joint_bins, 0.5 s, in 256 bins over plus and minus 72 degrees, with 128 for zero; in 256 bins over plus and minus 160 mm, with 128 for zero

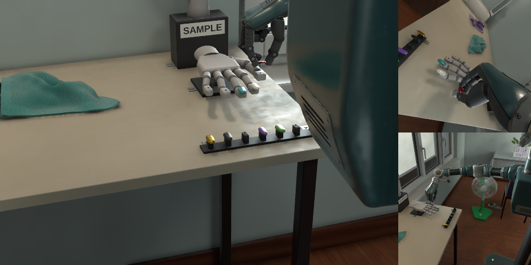R joints 79 17 -84 42 118 -64 -74, 695 -19 95, 9 5 -99, 6 100 5, 9, tips 16 27 125, 21 56 126, 5 46 118, -9 33 67, -20 34 60. Torso joints 641. Base. Camera -444 301 534, 88 -15 -46, -17 -98 -2

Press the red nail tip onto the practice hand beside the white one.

127 137 123 146 125 144 132 0 128 128 128 128 128 128 128 128 128 128 128 128 128 128 128 127 128 128 128
